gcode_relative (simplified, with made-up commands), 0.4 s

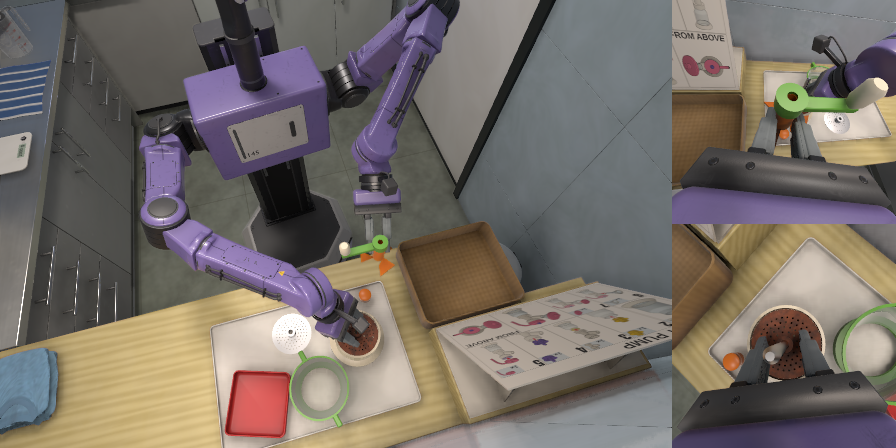R 665 31 82, 32 34 -88, 73 -68 0, 42. L 544 129 230, 76 -24 -60, -31 -95 0, 23. Base. Camera 823 -46 950, -45 13 -88, 35 94 -4

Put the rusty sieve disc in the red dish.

T1 G91 G1 X0.3 Y0.1 Z0.5 A0.0 B0.0 C0.0 S0.4
T2 G91 G1 X0.0 Y0.0 Z0.0 A0.0 B0.0 C0.0 S0.2
